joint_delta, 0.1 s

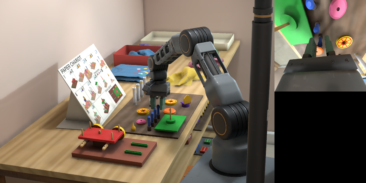R joints 36 40 83 6 63 -138, 485 -288 67, -2 14 -99, 99 16 0, 28. Torso joints 408. Base. Camera -351 1333 815, 47 -81 -35, -87 -48 -5

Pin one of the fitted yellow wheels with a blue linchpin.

R500500500500500500482
